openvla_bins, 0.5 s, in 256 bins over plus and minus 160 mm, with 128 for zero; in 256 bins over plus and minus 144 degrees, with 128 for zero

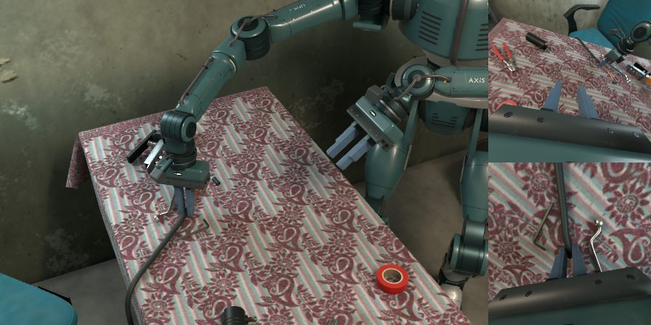R -132 106 1408, 3 87 49, -95 -12 27, 11. L 186 -11 1222, -70 69 19, -38 -59 71, 30. Camera 967, -3 -78 -62

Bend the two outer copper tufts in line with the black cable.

128 128 128 128 128 128 83 128 128 128 128 128 128 70
